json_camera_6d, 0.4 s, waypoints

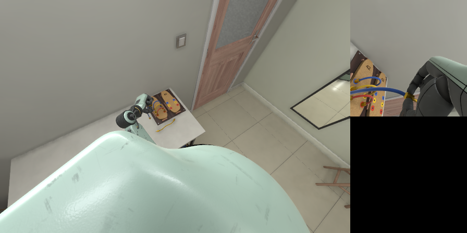R -155 -73 777, 50 10 86, -23 -94 24, 2, tips 22 40 128, 24 68 131, 8 54 76, -14 52 67. Base. Head 43 60. Camera 1721, 0 -50 -87
{"arm": {"position": [-0.155, -0.073, 0.777], "rotation": [-0.834, 0.316, 0.453, -0.226, -0.943, 0.242], "gripper": 0.002, "thumb": [0.022, 0.040, 0.128], "index": [0.024, 0.068, 0.131], "middle": [0.008, 0.054, 0.076], "ring": [-0.014, 0.052, 0.067]}, "base": [0.000, 0.000, 0.000], "head": [0.743, 1.049]}

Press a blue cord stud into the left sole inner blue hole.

{"arm": {"position": [-0.154, -0.073, 0.777], "rotation": [-0.834, 0.316, 0.453, -0.226, -0.943, 0.243], "gripper": 0.000, "thumb": [0.023, 0.046, 0.126], "index": [0.025, 0.062, 0.127], "middle": [0.008, 0.054, 0.076], "ring": [-0.014, 0.052, 0.067]}, "base": [0.000, 0.000, 0.001], "head": [0.742, 1.049]}
